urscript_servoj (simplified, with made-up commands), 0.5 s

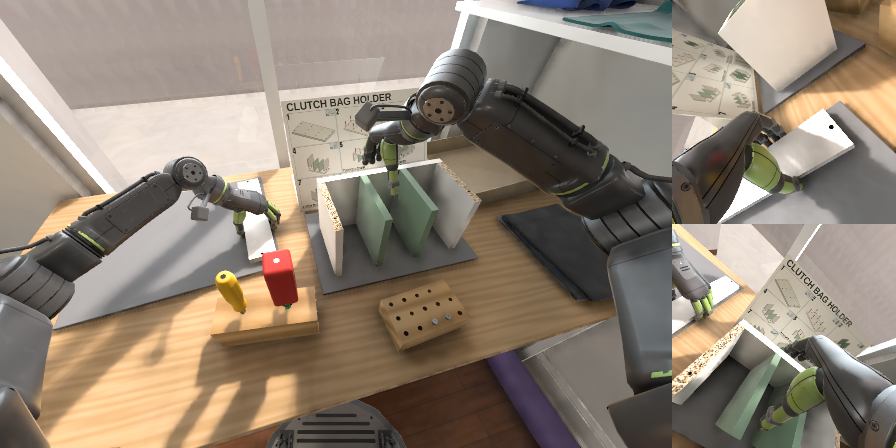R joints 85 34 -64 104 64 -87 44, 524 -90 218, 0 0 -100, 94 34 0, 96, tips 15 -12 123, 21 106 124, 4 106 125, -13 107 122, -28 104 102. L joints 63 45 -63 78 96 -66 -47, 543 207 24, 0 1 -100, -33 94 1, 64, tips 15 -4 125, 21 -82 126, 4 -84 125, -13 -81 122, -28 -90 109. Torso joints 358. Base. Head 0 47. Camera 103 0 526, 68 0 -74, 0 -100 0
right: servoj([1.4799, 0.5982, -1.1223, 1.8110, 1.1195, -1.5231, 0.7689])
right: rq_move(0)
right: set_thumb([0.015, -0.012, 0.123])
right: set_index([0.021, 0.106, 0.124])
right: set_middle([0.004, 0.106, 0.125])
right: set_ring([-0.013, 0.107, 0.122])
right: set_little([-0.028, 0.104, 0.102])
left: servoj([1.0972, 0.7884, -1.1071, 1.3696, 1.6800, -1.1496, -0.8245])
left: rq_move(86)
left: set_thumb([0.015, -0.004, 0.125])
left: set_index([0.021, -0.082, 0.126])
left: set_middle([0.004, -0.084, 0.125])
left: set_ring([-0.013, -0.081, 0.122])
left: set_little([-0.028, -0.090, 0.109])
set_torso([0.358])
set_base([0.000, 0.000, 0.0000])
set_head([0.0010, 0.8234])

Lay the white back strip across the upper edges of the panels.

right: servoj([1.4800, 0.5992, -1.1219, 1.8128, 1.1197, -1.5235, 0.7698])
right: set_thumb([0.015, -0.013, 0.123])
right: set_little([-0.028, 0.105, 0.103])
left: servoj([1.1295, 0.7982, -1.0944, 1.3894, 1.6848, -1.1875, -0.7956])
left: rq_move(136)
left: set_thumb([0.018, -0.045, 0.119])
left: set_index([0.020, -0.056, 0.120])
left: set_middle([0.004, -0.070, 0.123])
left: set_ring([-0.013, -0.074, 0.121])
left: set_little([-0.028, -0.088, 0.110])
set_base([0.000, 0.000, -0.0001])
set_head([-0.0015, 0.8220])
